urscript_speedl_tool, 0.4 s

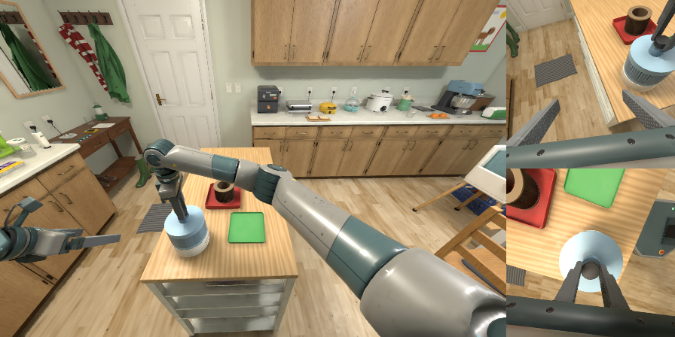R -270 510 432, 0 100 0, 20 0 -98, 35. L -499 487 318, 9 79 61, 99 0 -15, 128. Base. Camera 703, 0 58 82, 100 0 0

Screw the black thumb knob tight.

speedl(in_tool([0.000, 0.001, 0.000, 0.00, 0.00, -0.35]), a=5) # right
rq_move(160) # right
speedl(in_tool([0.000, 0.000, 0.000, 0.00, 0.00, 0.00]), a=5) # left
rq_move(1) # left
set_base([0.000, 0.000, 0.000])
